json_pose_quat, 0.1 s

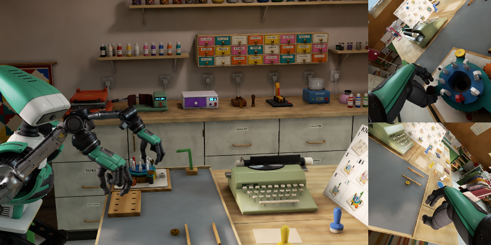R 416 -429 203, -1 1 -100, 99 -16 -1, 30, tips 15 24 124, 24 69 125, 7 69 125, -10 40 66, -21 39 60. L 525 202 82, 0 0 -100, -94 35 0, 33, tips 14 -20 125, 24 -68 125, 7 -67 124, -10 -43 56, -22 -42 51. Base. Camera 527 -1713 701, 7 97 -23, 100 -8 -2
{"right": {"position": [0.416, -0.429, 0.203], "rotation": [0.007, -0.763, -0.646, 0.003], "gripper": 0.030, "thumb": [0.015, 0.024, 0.124], "index": [0.024, 0.069, 0.125], "middle": [0.007, 0.069, 0.125], "ring": [-0.010, 0.040, 0.066], "little": [-0.021, 0.039, 0.060]}, "left": {"position": [0.525, 0.202, 0.082], "rotation": [0.000, 0.571, -0.821, 0.001], "gripper": 0.033, "thumb": [0.014, -0.020, 0.125], "index": [0.024, -0.068, 0.125], "middle": [0.007, -0.067, 0.124], "ring": [-0.010, -0.043, 0.056], "little": [-0.022, -0.042, 0.051]}, "base": [0.000, 0.000, 0.000]}

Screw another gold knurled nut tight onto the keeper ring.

{"right": {"position": [0.417, -0.430, 0.203], "gripper": 0.029, "ring": [-0.010, 0.041, 0.066]}, "left": {"position": [0.527, 0.208, 0.083], "gripper": 0.016, "thumb": [0.015, -0.032, 0.123], "ring": [-0.011, -0.043, 0.056], "little": [-0.021, -0.042, 0.051]}}
